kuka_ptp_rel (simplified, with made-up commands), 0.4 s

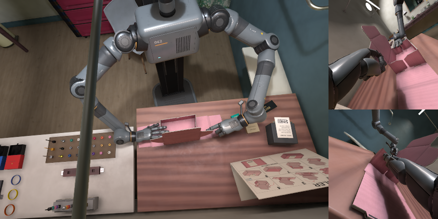R joints 48 72 -106 88 19 55 23, 440 -200 794, 12 58 -81, 6 81 59, 29, tips 58 103 74, 34 145 94, 6 152 102, -22 145 96. L joints 27 61 -35 102 122 -50 -67, 522 129 904, 6 -46 -89, -15 87 -46, 0, tips 35 -77 94, 30 -110 120, 6 -40 65, -13 -37 59. Torso joints 673. Base. Camera 692 -101 1858, -35 -2 -94, 22 97 -10

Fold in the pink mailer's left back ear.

R: PTP_REL {A1 -0.05, A2 -0.01, A3 0.00, A4 -0.06, A5 0.02, A6 0.08, A7 -0.05}
R: GRIP(13.8)
R: SET_index({index_x -0.6, index_y -1.7, index_z 0.2})
R: SET_ring({ring_x -0.2, ring_y 1.5, ring_z -1.2})
L: PTP_REL {A1 0.18, A2 0.75, A3 2.07, A4 -4.26, A5 1.71, A6 -5.82, A7 -3.56}
